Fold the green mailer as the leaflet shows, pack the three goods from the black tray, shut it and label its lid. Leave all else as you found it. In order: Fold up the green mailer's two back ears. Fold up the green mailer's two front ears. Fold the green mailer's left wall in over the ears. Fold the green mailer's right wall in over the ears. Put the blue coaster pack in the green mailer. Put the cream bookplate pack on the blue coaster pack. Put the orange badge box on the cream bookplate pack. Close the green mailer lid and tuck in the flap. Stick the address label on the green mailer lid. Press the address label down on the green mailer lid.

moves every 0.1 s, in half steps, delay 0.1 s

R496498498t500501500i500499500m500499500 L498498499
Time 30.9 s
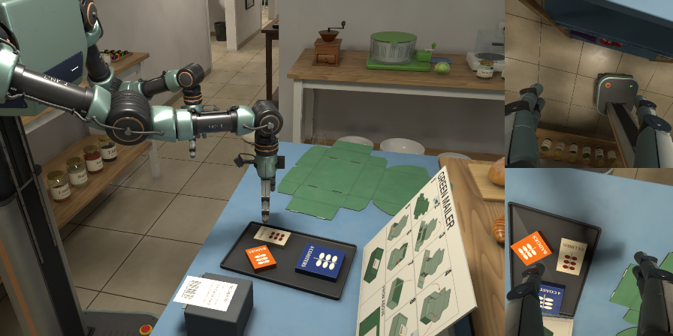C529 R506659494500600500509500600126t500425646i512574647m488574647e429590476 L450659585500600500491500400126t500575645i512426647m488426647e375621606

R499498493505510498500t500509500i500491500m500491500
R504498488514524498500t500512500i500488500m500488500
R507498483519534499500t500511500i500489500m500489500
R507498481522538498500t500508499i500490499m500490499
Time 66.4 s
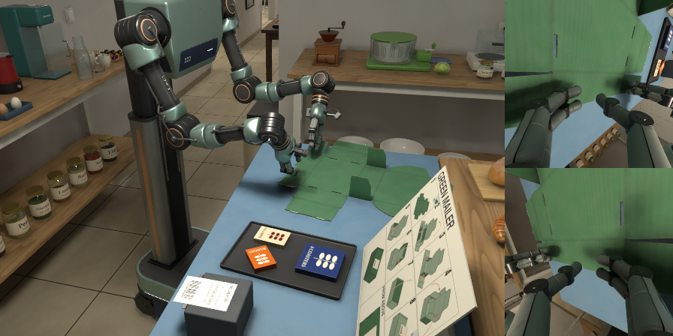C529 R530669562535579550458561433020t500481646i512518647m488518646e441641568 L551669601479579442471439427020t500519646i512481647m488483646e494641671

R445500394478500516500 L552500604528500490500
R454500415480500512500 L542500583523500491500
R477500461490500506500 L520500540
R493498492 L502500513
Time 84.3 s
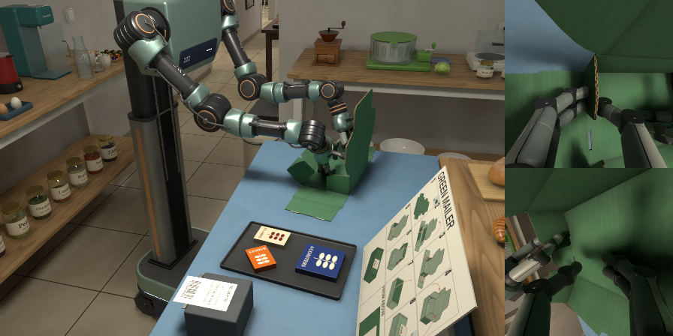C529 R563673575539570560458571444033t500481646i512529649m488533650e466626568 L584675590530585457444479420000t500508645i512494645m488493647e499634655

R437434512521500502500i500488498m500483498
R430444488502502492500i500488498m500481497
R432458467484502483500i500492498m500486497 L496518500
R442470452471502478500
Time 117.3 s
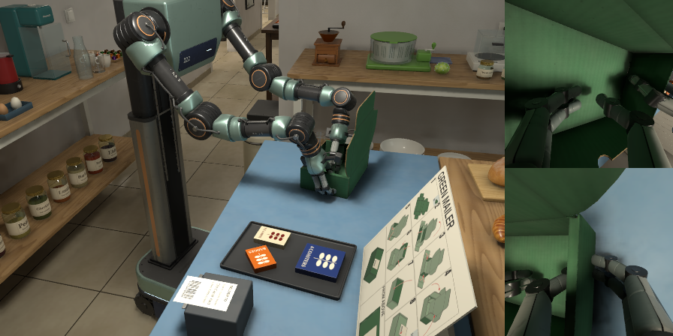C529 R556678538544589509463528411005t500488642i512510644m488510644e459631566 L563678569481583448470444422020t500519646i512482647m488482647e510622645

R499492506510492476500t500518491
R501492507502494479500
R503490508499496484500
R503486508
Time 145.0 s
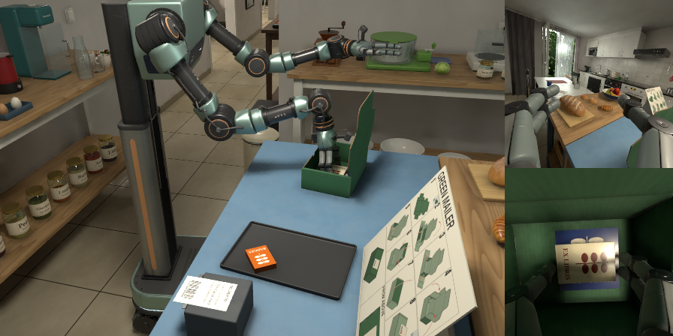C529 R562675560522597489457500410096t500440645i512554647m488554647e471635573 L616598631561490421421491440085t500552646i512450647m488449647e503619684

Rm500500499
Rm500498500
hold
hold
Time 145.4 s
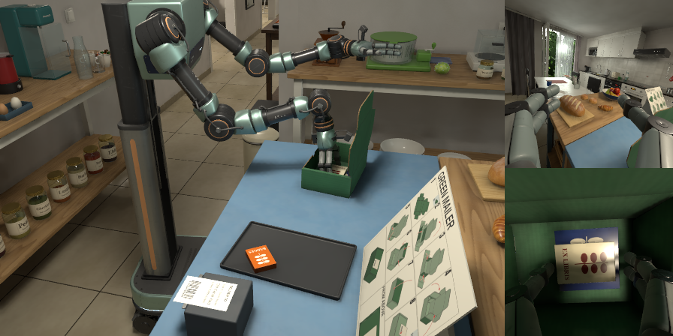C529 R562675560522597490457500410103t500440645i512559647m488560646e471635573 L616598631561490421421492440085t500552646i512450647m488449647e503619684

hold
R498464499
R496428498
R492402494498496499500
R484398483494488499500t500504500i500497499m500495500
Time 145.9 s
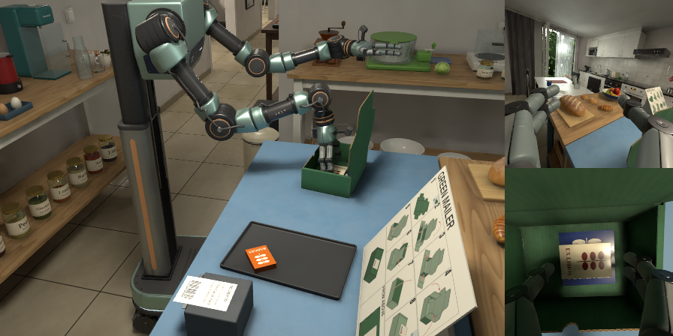C529 R562668560522597490457500410103t500439645i512559647m488560646e472634573 L616598631561490421421491440085t500552646i512450647m488449647e503619684

R470420462487472500500t500512500i500489499m500487500
R458452442483460502500m500487500
R457478432483454502500t500509500i500489500m500494500
R463490433483452502500t500505500m500495500
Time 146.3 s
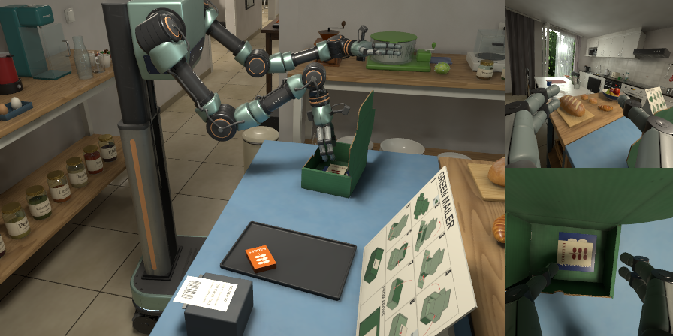C529 R556652553525596486474493404085t500448645i512551646m488550646e472634568 L616598631561490421421491440085t500552646i512450647m488449647e503619684

R470498437484450505500t500504500
R474502437485450508500t500496500i500497500m500495500
R476504438485452510500t500498500i500499500m500498500
R477506436485452510500i500499500
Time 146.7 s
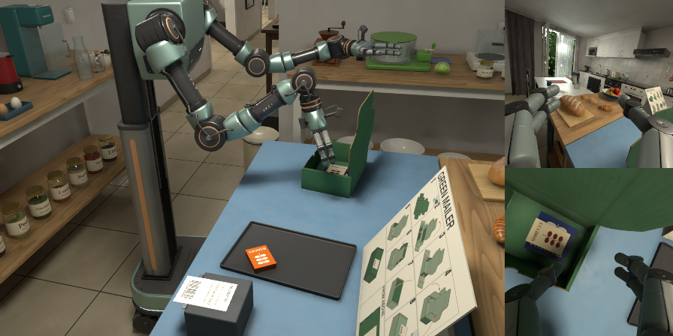C529 R550651539527595484510481402075t500453645i512545646m488545646e466636553 L616598631561490421421492440085t500552646i512450647m488449647e503619684

R479506433487450511500t500505500i500497500m500497500
R479506428489452512500t500504500i500500501m500500501
R479504424488452514500t500504500i500498500m500498500
R476504420487452516500i500501500m500501500
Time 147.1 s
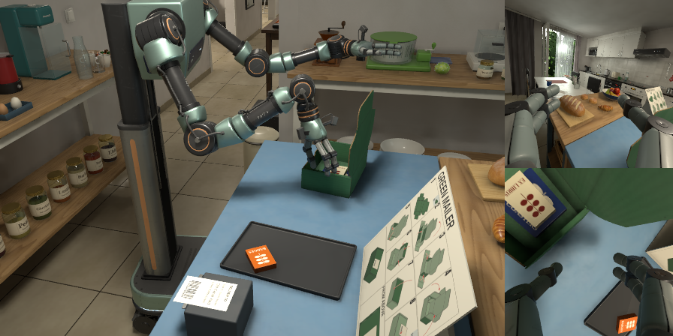C529 R546653525525596484545474414073t500453645i512543646m488543646e460633538 L616598631561490421421492440085t500552646i512450647m488449647e503619684

R474504416490452515500i500501500m500501500
R472502411492454516500
R468502402493452519500
R464500400494452520500
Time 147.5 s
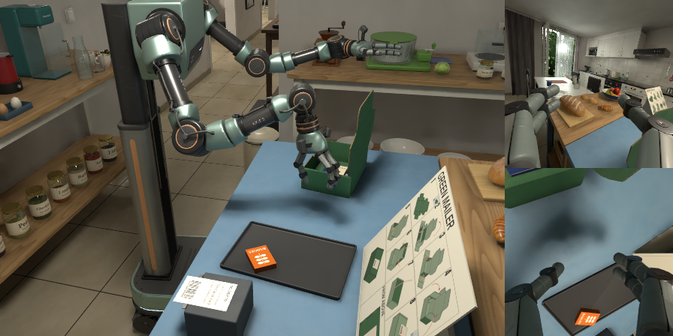C529 R541654506519597485574476437072t500455645i512544647m488544647e455625523 L616598631561490421421492440085t500552646i512450647m488449647e503619684

R459500397496452521500
R453500396501452521500
R445504399505452521500
R438508407509454518500
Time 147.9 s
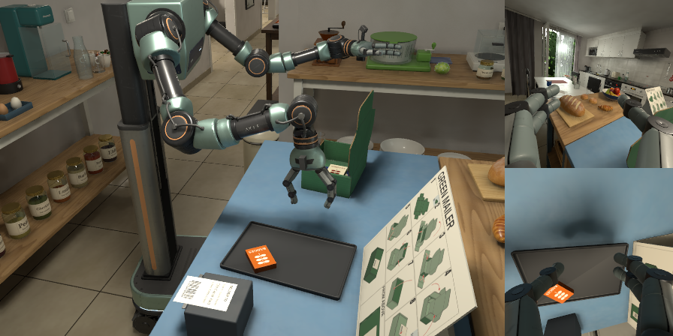C529 R533655484509599488594488467073t500455645i512544647m488544647e452615511 L616598631561490421421492440085t500552646i512450647m488449647e503619684

R430512414513452518500
R425516427517454516500
R423522444523456512500
R421528457528458508500
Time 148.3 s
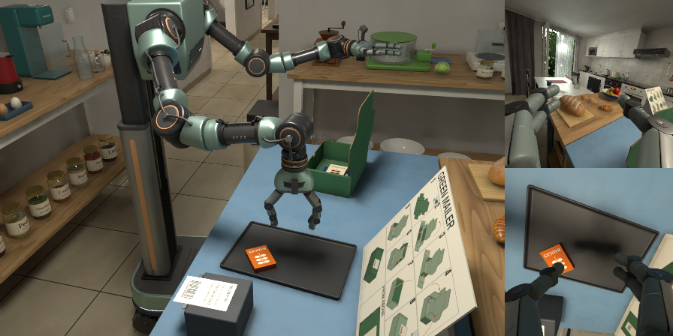C529 R519658466499600499600501500073t500455645i512544647m488544647e449607504 L616597630561490421421492440085t500552646i512450647m488449647e503619684

R422532473532460503500
R427532484531464501500
R453520496521478499500
hold
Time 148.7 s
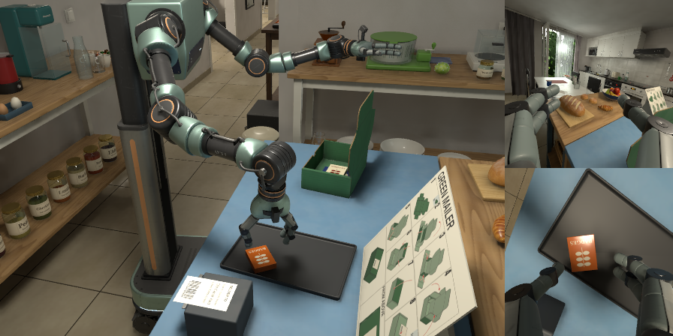C529 R503665459493598520596501528073t500455645i512544647m488544647e448603502 L616598630561490421421492440085t500552646i512450647m488449647e503619684

R495498504500498500500
R498496504
hold
R498500504
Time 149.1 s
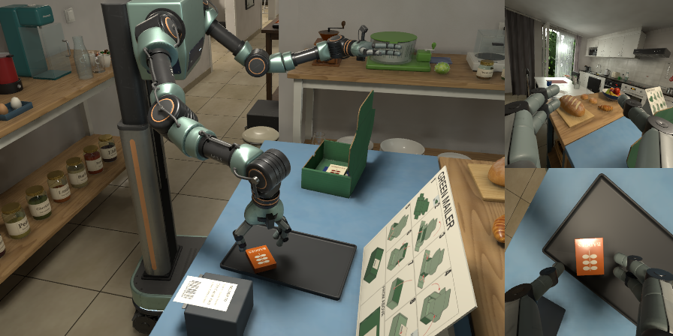C529 R501666459492597523595500532073t500455645i512544647m488544647e448602502 L616598631561490421421492440085t500552646i512450647m488449647e503619684

R500520504
R501540507
R501542507
R500532504
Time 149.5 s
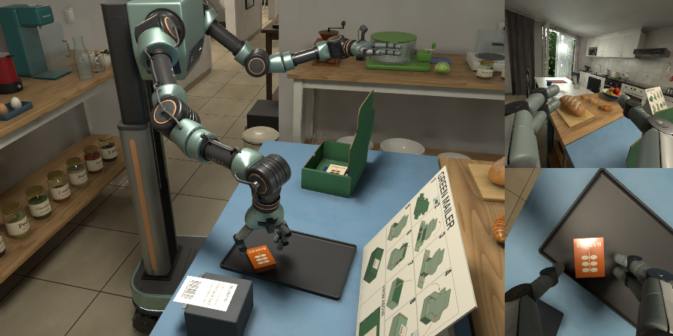C529 R501670460492597523595500532073t500455645i512544647m488544647e450604503 L616597630561490421421492440085t500552646i512450647m488449647e503619684

R499526502
R498524504
R498512504
hold
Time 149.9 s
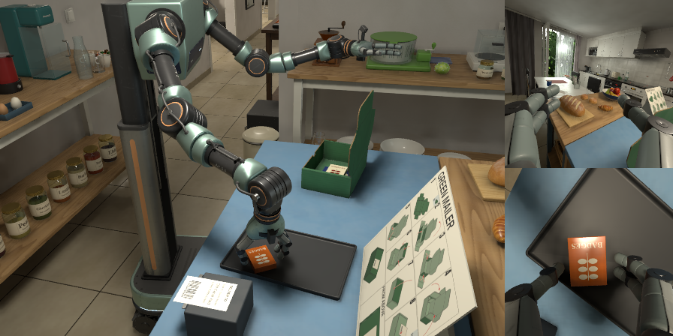C529 R501677460492597523595500532073t500455645i512544647m488544647e454605505 L616598630561490421421492440085t500552646i512450647m488449647e503619684

R496498503
Rt500504500i500496500m500496500
Rt500512500i500488500m500488500
Rt500512500
Rt500511500i500489500m500488500
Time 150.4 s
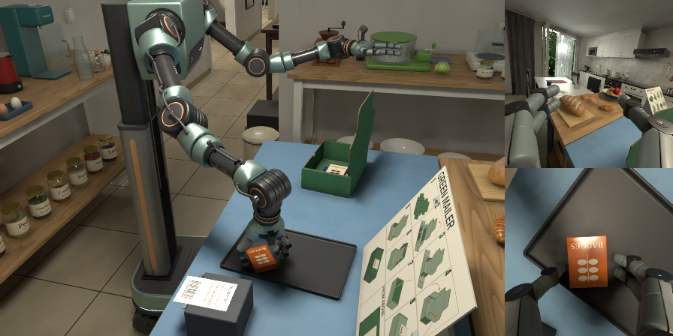C529 R501678460492597523595500532066t500458646i512541647m488542647e454605505 L616598631561490421421492440085t500552646i512450647m488449647e503619684

Rt500503500i500497500m500497500
Rt500505499i500496499m500497499
R498494504t500508498i500494498m500495499
R498480504
R498460504t500510498i500492499m500493499
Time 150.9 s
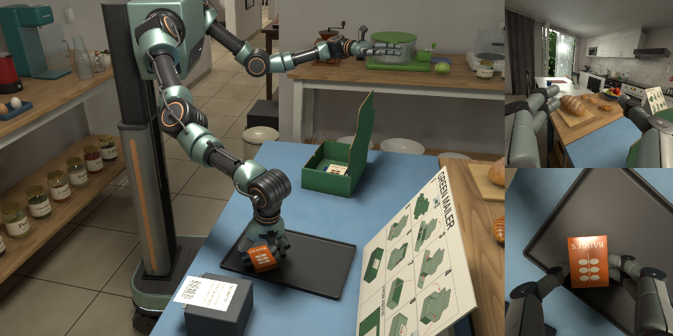C529 R501678460492597523595500532052t500465645i512534647m488535646e454605505 L616598630561490421421492440085t500552646i512450647m488449647e503619684

R496442503
R496434503
R495456504
R496480503
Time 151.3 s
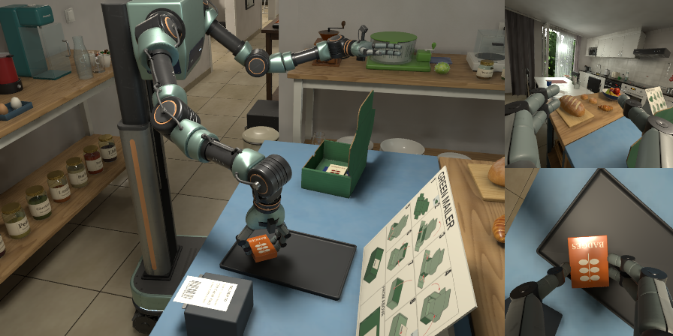C529 R501668460492597522595500532051t500466645i512534647m488534646e449603502 L616597630561490421421492440085t500552646i512450647m488449647e503619684

hold
hold
R498498504
hold
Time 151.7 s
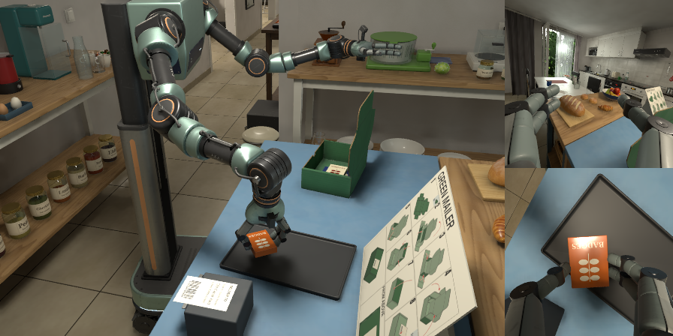C529 R501666460492597523595500532051t500466645i512534647m488534646e448602502 L616598630561490421421492440085t500552646i512450647m488449647e503619684

R497496505
R497496505
R497496505
hold
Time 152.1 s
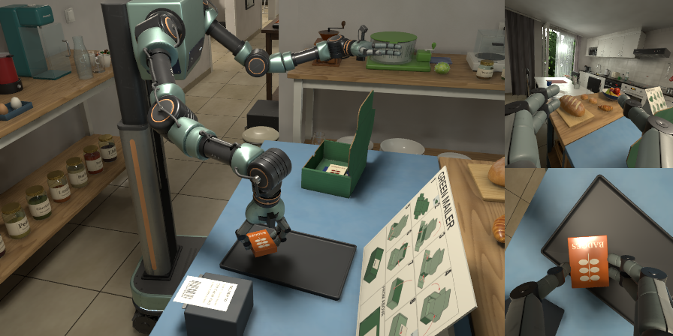C529 R501666460492597523595500532051t500466645i512534647m488534646e448603502 L616597631561490421421492440085t500552646i512450647m488449647e503619684

hold
hold
R519486537496522500500
R541478573491544500500
R549474596489552499500
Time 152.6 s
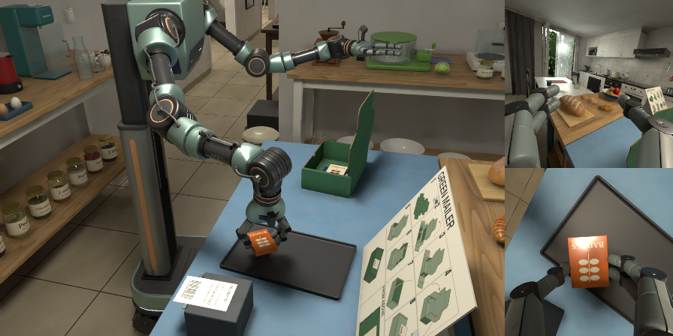C529 R503665462494597522596500527051t500466645i512534647m488534646e446603501 L616598630561490421421492440085t500552646i512450647m488449647e503619684

R550474598492554498500
R553474598492554498500
R552476595491554500500
R553476593491554500500
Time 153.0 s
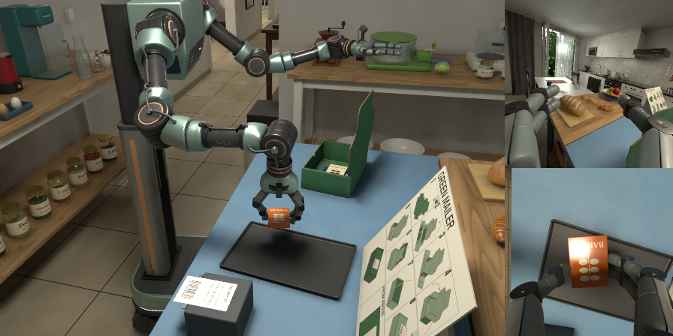C529 R514660482501599515599500489051t500466645i512534647m488534646e439606502 L616597631561490421421492440085t500552646i512450647m488449647e503619684

R553476593489556499500
R551478592492556498500
R548480589495554497500
R548484586496554498500
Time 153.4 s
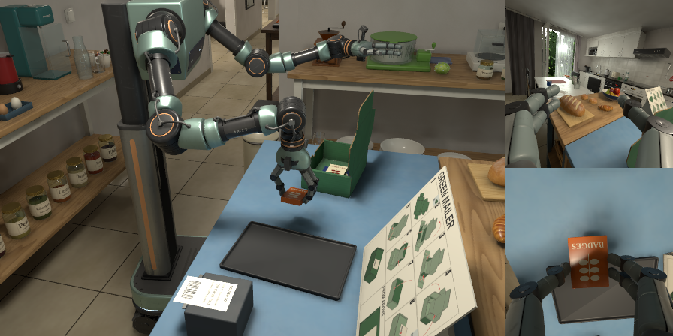C529 R526656501506600507588498452051t500466645i512534647m488534646e445615509 L616598630561490421421492440085t500552646i512450647m488449647e503619684

R546488585497554496500
R544494580498554495500
R542496576501554494500
R541498573504552493500
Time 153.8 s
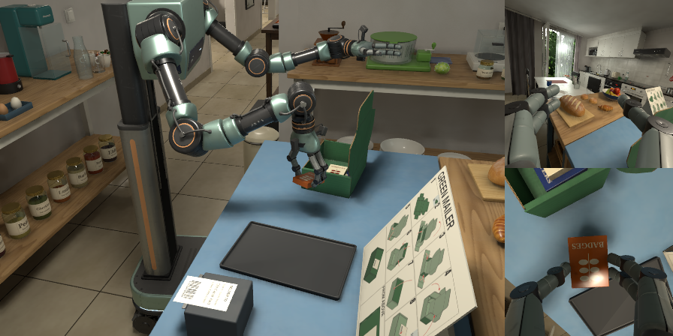C529 R536654518510599501562495422051t500466645i512534647m488534646e456625523 L616598631561490421421492440085t500552646i512450647m488449647e503619684

R539500572504552493500
R539502572502552492500
R539502572502554492500
R540502571505552491500
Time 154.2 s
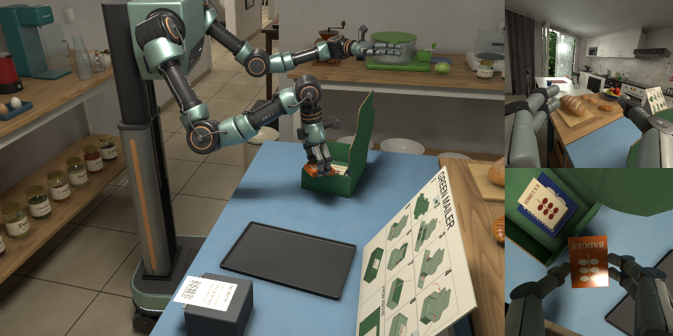C529 R545655533515599499528494404051t500466645i512534647m488534646e464632540 L616598631561490421421492440085t500552646i512450647m488449647e503619684

R542502571505552491500
R539502572502552492500
R539502572502554492500
R541502573503554490500
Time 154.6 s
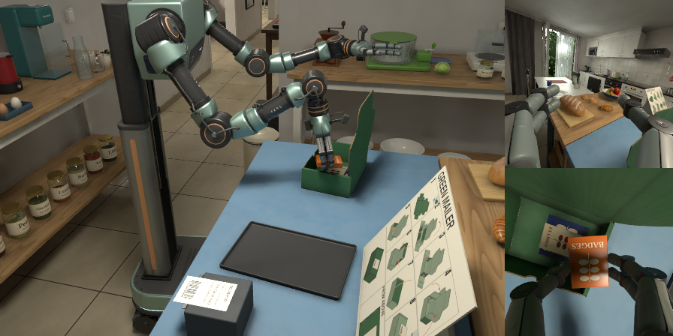C529 R554656548520598494489496401051t500466645i512534647m488534646e471634558 L616598631561490421421492440085t500552646i512450647m488449647e503619684

R537502567505550491500
R522498543503532495500
R506498514
hold
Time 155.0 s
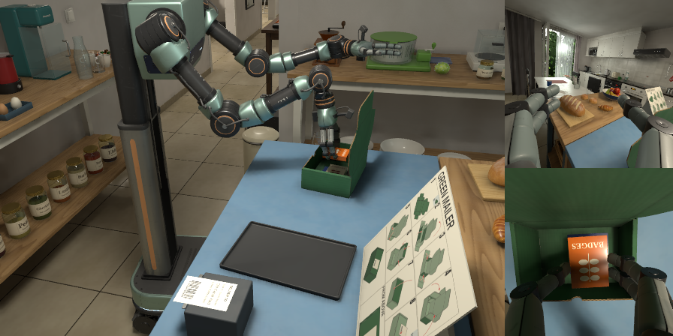C529 R562656561522597490457500410051t500466645i512534647m488534646e476632573 L616598631561490421421491440085t500552646i512450647m488449647e503619684

hold
hold
hold
R498498499
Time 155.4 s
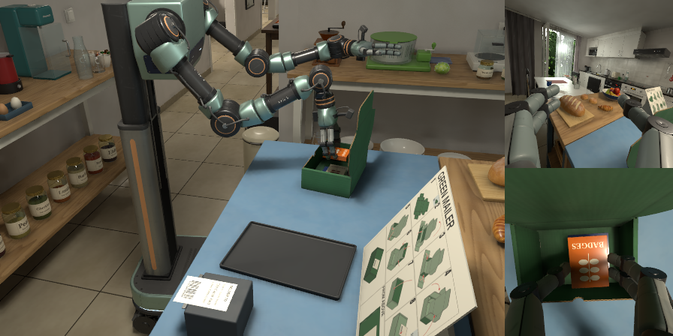C529 R562656561522597490457500410051t500466645i512534647m488534646e476632574 L616598631561490421421492440085t500552646i512450647m488449647e503619684

R497498496
hold
R498498499
hold
